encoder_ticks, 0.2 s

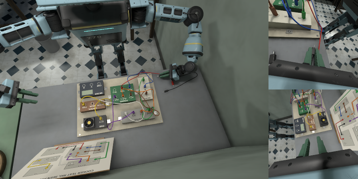R joints 136 62 -92 82 -51 91 -64, 529 -333 295, 0 57 -82, 100 -1 0, 25. L joints 113 82 -115 96 142 -71 67, 366 376 25, -19 -76 -62, -97 24 0, 11. Torso joints 396. Base. Camera 838 93 932, -40 7 -91, 16 99 0
3590,2749,1005,2979,1466,3080,1321,25,3332,2976,741,3140,3659,1241,2812,11,396,0,0,2048

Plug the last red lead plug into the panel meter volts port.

3591,2749,1006,2979,1466,3081,1321,25,3381,2967,675,3136,3673,1253,2795,0,395,0,0,2048
